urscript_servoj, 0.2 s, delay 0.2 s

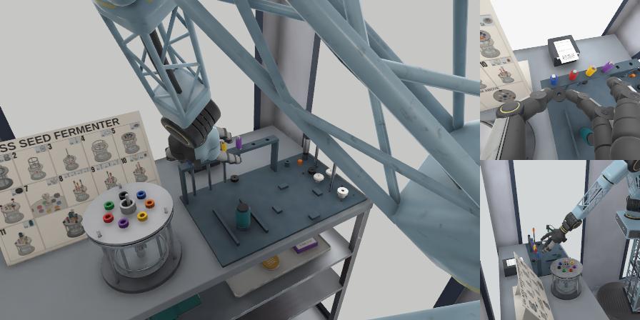R joints -64 45 -41 119 -6 -11 135, 724 291 203, 67 0 -74, 4 -100 3, 22, tips 0 -24 175, 30 94 176, 0 20 178, -30 106 172. Torso joints 647. Camera 2 285 690, 81 -12 -58, -16 -99 -1
servoj([-1.1180, 0.7797, -0.7085, 2.0827, -0.1031, -0.1845, 2.3488])
rq_move(219)
set_thumb([0.000, -0.024, 0.175])
set_index([0.030, 0.094, 0.176])
set_middle([0.000, 0.020, 0.178])
set_ring([-0.030, 0.106, 0.172])
set_torso([0.647])

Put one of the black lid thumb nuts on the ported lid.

servoj([-1.1495, 0.7088, -0.6209, 2.0564, -0.1564, -0.1867, 2.2478])
rq_move(244)
set_thumb([0.000, -0.018, 0.173])
set_middle([0.000, 0.013, 0.175])
set_ring([-0.030, 0.108, 0.170])
